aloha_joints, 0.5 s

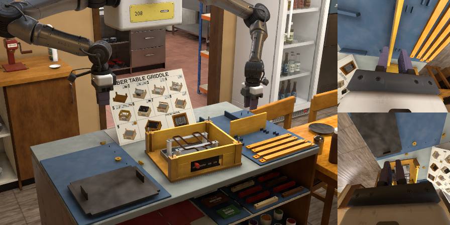R joints 66 74 -96 129 66 -73 -25, 342 -339 334, 1 -1 -100, -99 10 -1, 13. L joints 15 68 -63 109 48 -57 -43, 295 397 151, 1 0 -100, 100 0 1, 27. Torso joints 653. Base. Camera 1614 -820 846, -80 47 -38, 51 86 0
[0.257, 1.193, -1.102, 1.900, 0.841, -1.002, -0.758, 0.28, 1.156, 1.299, -1.667, 2.260, 1.147, -1.272, -0.434, 0.13, 0.653, 0.000, 0.000, 0.000]

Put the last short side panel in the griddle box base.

[0.249, 1.142, -1.116, 1.832, 0.827, -0.987, -0.776, 0.28, 1.156, 1.299, -1.667, 2.260, 1.147, -1.272, -0.434, 0.14, 0.653, 0.000, 0.000, 0.000]
